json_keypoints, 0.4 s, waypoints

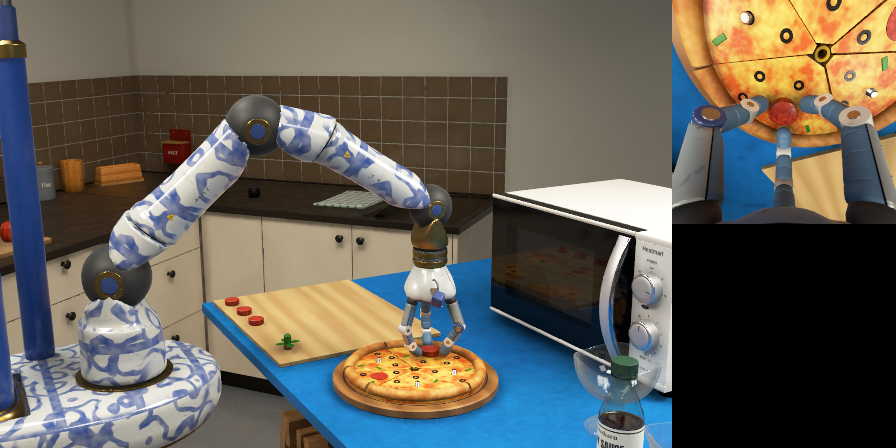R 563 -158 44, 1 0 -100, -60 80 0, 38, tips 0 -27 147, 23 13 147, -23 13 147. Base. Camera -159 -1321 579, 41 88 -22, 90 -43 -2
{"arm": {"points": [562.0, -158.7, 164.2, 579.9, -181.4, 44.2, 545.3, -135.1, 44.2], "thumb": [0.0, -27.3, 147.0], "index": [23.3, 13.4, 146.8], "middle": [-23.2, 13.1, 147.0]}, "base": [0.0, 0.0, 0.000]}

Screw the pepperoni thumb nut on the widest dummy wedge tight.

{"arm": {"points": [561.8, -157.8, 161.8, 576.5, -176.1, 41.8, 548.4, -138.6, 41.8], "thumb": [0.0, -21.3, 147.0], "index": [18.3, 10.4, 146.8], "middle": [-18.1, 10.1, 147.0]}}
